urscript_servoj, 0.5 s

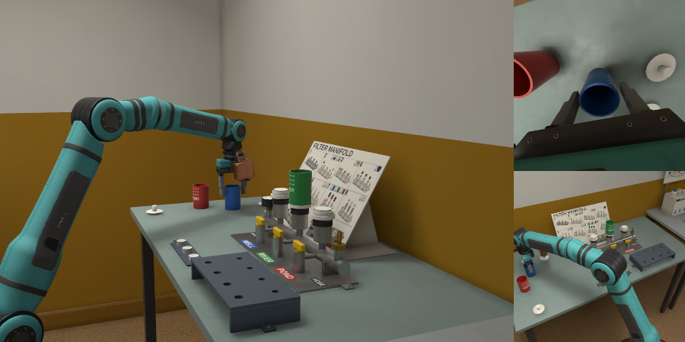R joints -37 25 76 0 78 119, 738 504 60, 0 0 -100, 99 13 0, 72. Camera 380 -1315 439, 24 96 -16, 97 -24 0
servoj([-0.6399, 0.4383, 1.3346, 0.0006, 1.3619, 2.0843])
rq_move(89)

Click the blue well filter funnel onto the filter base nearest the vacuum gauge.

servoj([-0.6305, 0.4263, 1.3025, 0.0004, 1.4083, 2.0748])
rq_move(145)
